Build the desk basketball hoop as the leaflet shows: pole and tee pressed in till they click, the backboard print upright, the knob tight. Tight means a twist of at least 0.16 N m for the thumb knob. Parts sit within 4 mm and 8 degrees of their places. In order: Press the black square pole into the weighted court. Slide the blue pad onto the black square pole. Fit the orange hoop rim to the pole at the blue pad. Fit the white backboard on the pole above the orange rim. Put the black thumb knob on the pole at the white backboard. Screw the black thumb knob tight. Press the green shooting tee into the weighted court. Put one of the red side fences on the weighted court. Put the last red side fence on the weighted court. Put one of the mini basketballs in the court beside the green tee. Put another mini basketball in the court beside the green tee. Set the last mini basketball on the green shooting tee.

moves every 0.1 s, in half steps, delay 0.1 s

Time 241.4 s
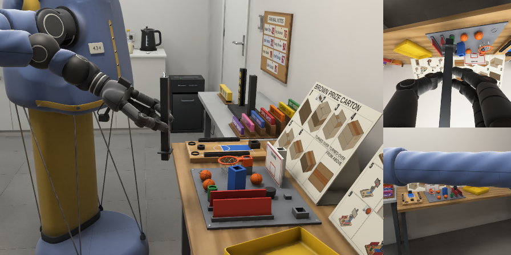C518 R483580496586550486515500599014t500482676i515519677m485518677e301528493

R507508507
R509506509500504502500
R511506509e511526492
R514506512500502500500e513514494
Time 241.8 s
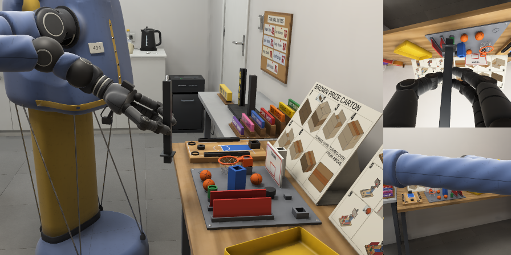C518 R484582497585550484518500598014t500482676i515519677m485518677e303535492

R514506514
R516508516500502500500
R517510518500504500500e519524493
R519506518e521516493
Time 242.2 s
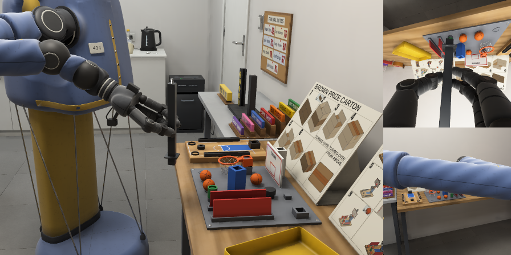C518 R487585499585550483519500598014t500482676i515519677m485518677e307541491

R521506519e521520493
R523508523e525522492
R526508525e527518490
R526506527e531516492
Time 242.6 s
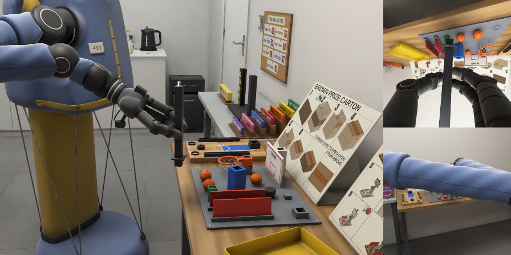C518 R492587502585550482520500598014t500482676i515519677m485518677e313547489

R528506528e531518490
R529504530e535516491
R531504534e537516489
R533502536500498500500e541514490
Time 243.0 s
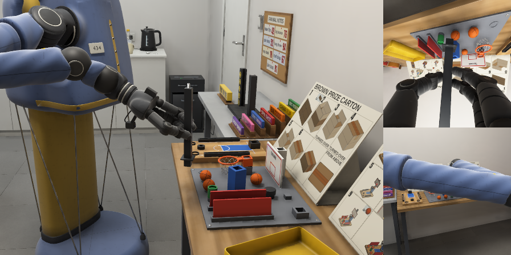C518 R498589508585550482520500598014t500482676i515519677m485518677e322551486

R536502537e545512490
R536500539500498500500e547508489
R536500543500496500500e549506491
R536500543e547504489
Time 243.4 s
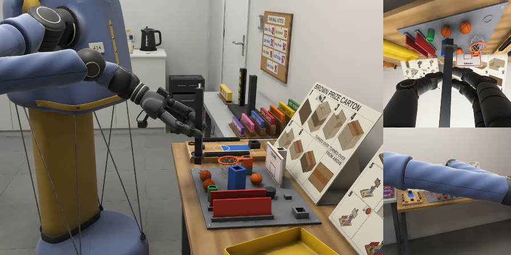C518 R506590515585550483519500598014t500482676i515519677m485518677e333554483

R539498545500496500500e551504491
R539498549500494500500e553500492
R540498551500494500500e555494492
R538496551500494500500e556494494
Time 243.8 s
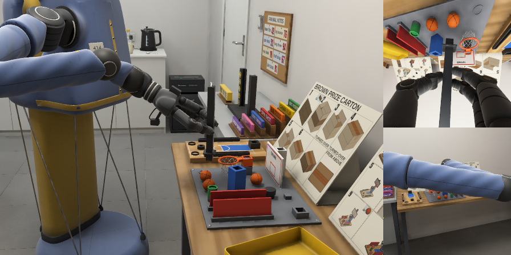C518 R515591525586550486516500599014t500482676i515519677m485518677e345555481

R538494553500494500500e558492494
R538494553500494500500e558488496
R538494555500494500500e560482496
R536494557500494502500e562482495
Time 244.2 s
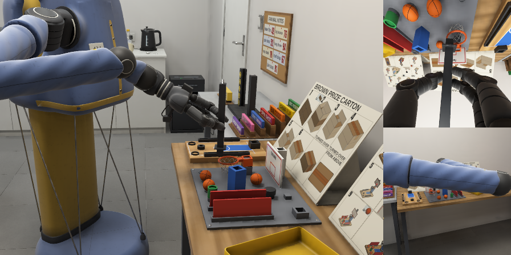C518 R523591536586550490512500599014t500482676i515519677m485518677e359554479

R536494557500494502500e562482495
R536490556498492500500e559478500
R534492556500492500500e552476499
R532490558500494500500e559472502
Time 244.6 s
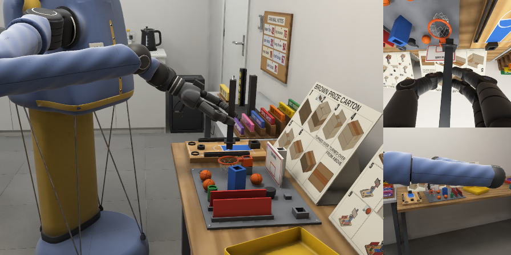C518 R532590547586550494507500600014t500482676i515519677m485518677e374549479

R530492558500494500500e557470502
R530492558500492500500e553468503
R528490555500492500500e549468505
R526490555500492500500e549462507
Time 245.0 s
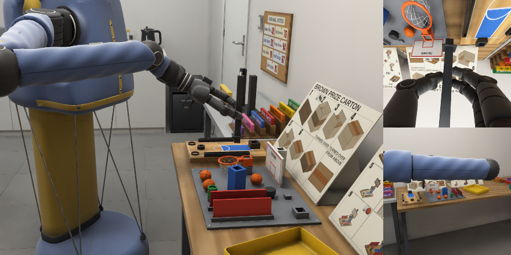C518 R539589560586550498502500600014t500482676i515518677m485518677e388542479

R524492553500494500500e550462509
R524492553500494500500e550462509
R521494552500492502500e546464508
R519494546500492502500e538462511
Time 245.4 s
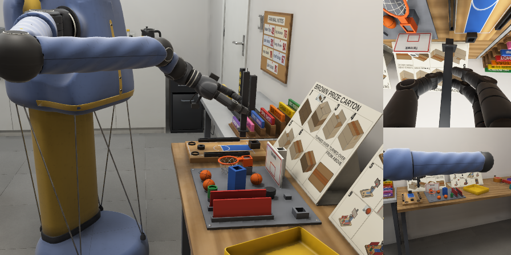C518 R545588571587550503497500600014t500482676i515518677m485518677e401534481

R518492544500494500500e538464511
R518494544500494500500e538464513
R516496540500494500500e538458513
R513496537e532460514
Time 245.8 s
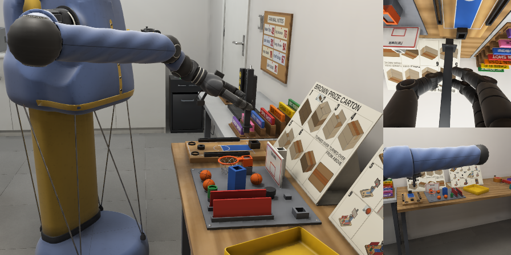C518 R549588580586551507492500600014t500482676i515518677m485518677e411525484

R511494533500496500500e526462512
R510494529500494500500e526466512
R510498527e522466513
R509496523500496500500e518466512
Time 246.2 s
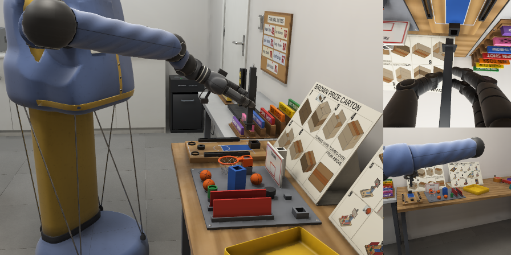C518 R552587587586551510489500599014t500482676i515518677m485518677e418516488

R509496519e518470512
R508496515e516470512
R508496511500498500500e512472510
R506494511e507472509
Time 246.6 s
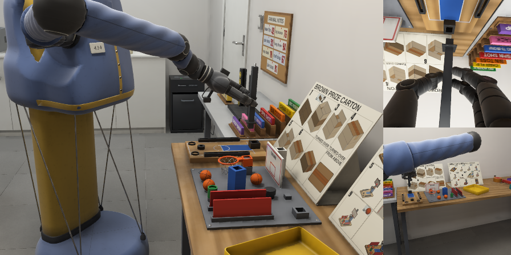C518 R554587591586551511487500599014t500482676i515518677m485518677e423508491

R503496510498498502500e507472509
R503496508e505476507
R505494505500498500500e503480506
R505496503e501482504
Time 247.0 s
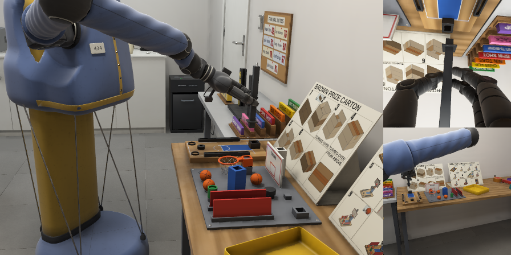C518 R555587593585551512486500599014t500482676i515518677m485518677e426501494

R502496502e501484504
R502494502e501486504
R502496500e501488504
R502496500e498492502
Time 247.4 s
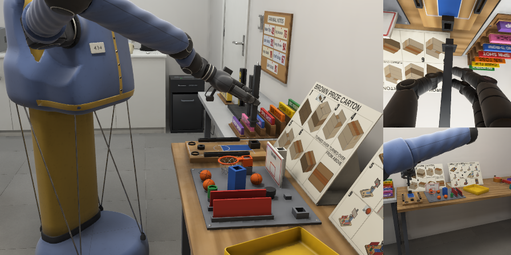C518 R556587593585551513485500599014t500482676i515518677m485518677e427496495

Re498494502
R500496502
R500496502
R500496502e498496500
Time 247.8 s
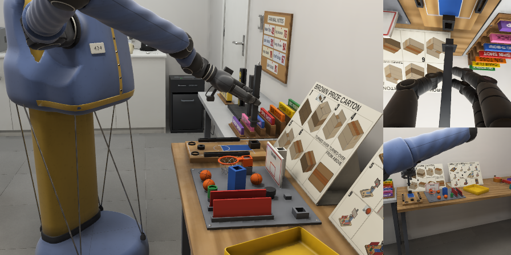C518 R557586592585551513485500599014t500482676i515518677m485518677e427494496

R500496502
hold
hold
R502520502
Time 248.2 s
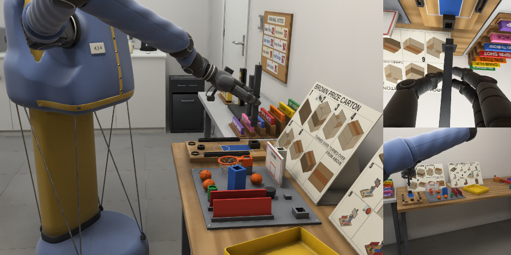C518 R557586592585551513485500599014t500482676i515518677m485518677e427493497

R505542503
R505548503e514542496
R503538504e510532497
R501520504
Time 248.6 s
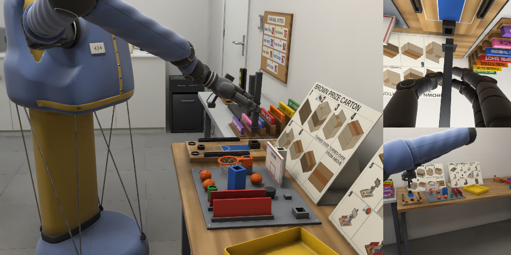C518 R558594592585551513485500599014t500482676i515518677m485518677e430499496

R498506502
hold
hold
hold
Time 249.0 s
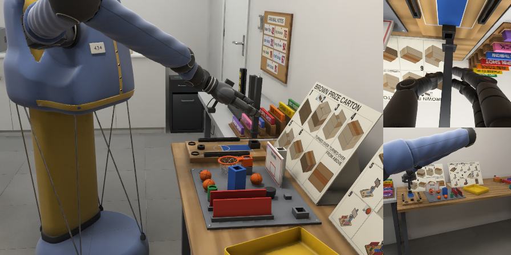C518 R558597592585551513485500599014t500482676i515518677m485518677e430501496

R500502502498500498500
R500506502
R500508502
R500508500
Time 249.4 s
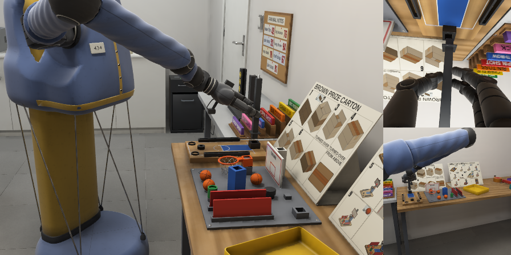C518 R558598592585551513485501599014t500482676i515518677m485518677e431502496

R500508500498500498500
R500508502
R499508504
R498508502
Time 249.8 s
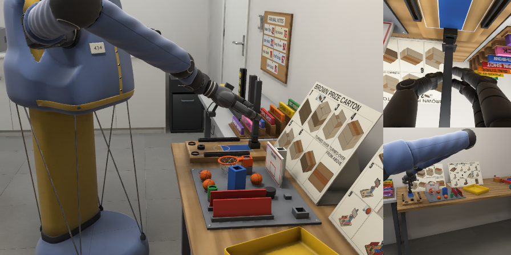C518 R558600592586550512485502599014t500482676i515518677m485518677e431505495

R498508502
R500508502
R500508502e502508500
R498508502e500506498
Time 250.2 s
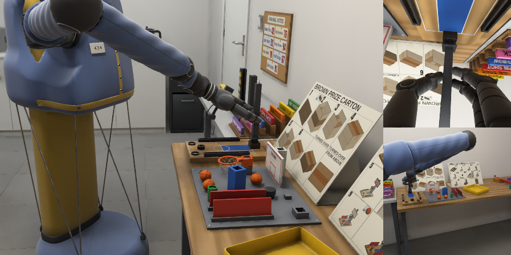C518 R558603592586550512485502599014t500482676i515518677m485518677e431507495

R499508504
R498508502
R498508502
R498508502
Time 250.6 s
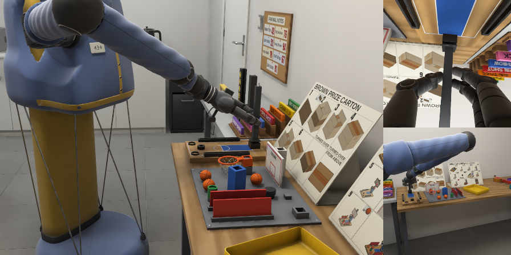C518 R558605592586550512485502599014t500482676i515518677m485518677e432508495

R498506502
R498504502
hold
hold
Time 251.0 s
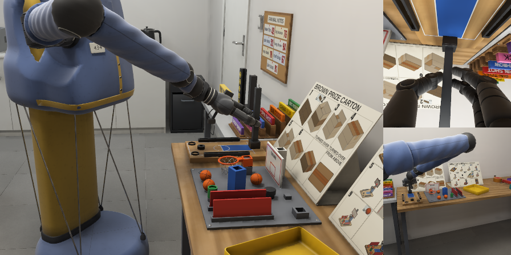C518 R558606592586550512485502599014t500482676i515518677m485518677e432510495

R500498502
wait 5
R498498502t500509496i500492497m500492497
R496496503t500499500i500499500m500499500
R494494501t500499500i500501500m500501500
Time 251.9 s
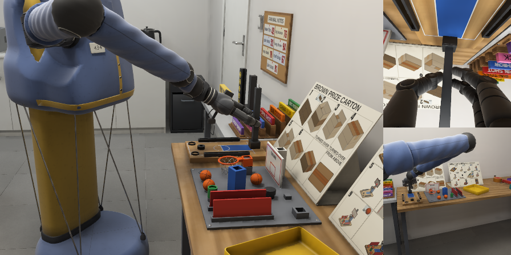C518 R558606592586550512485502599015t500481676i515519677m485518677e432510495

R490492499t500498500i500503500m500503500
R473484498t500497500i500503500m500503500
R460476491t500491500i500508500m500508500
R456480462499496504500t500483500i500516500m500516500e433484471
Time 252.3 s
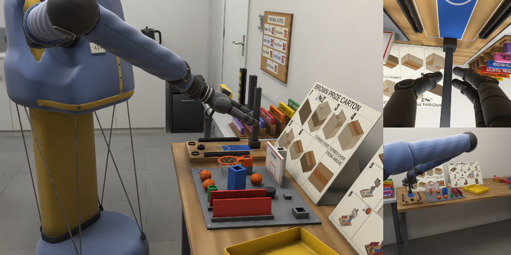C518 R554604591586550512485502599023t500478676i515522678m485522678e430509494

R460490429497492508500t500484500i500515500m500515500e410480464
R465496410497490510500m500511500
R468502402497490510500t500495500i500505500e387522459
R472504399497488510500e388524463
